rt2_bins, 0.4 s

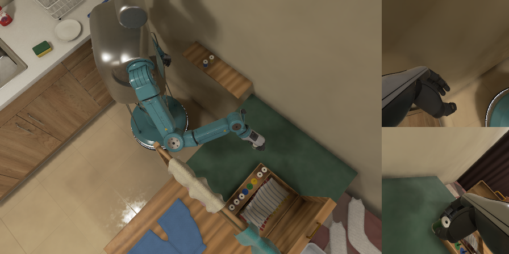R 493 -570 954, 7 -7 -99, 71 -70 10, 19, tips 15 29 124, 21 64 125, 4 63 126. L 163 293 513, -26 -21 -94, -72 -60 34, 30, tips 15 -24 124, 21 -69 125, 4 -69 125. Base. Camera 161 -876 2226, 4 35 -94, 97 -25 -6

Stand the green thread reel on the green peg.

0 109 71 118 128 128 96 242 128 128 128 128 128 128 128 128 128 128 128 128 128 128 128 175 128 128 128 128 128 128 128 128 128 128 128 128
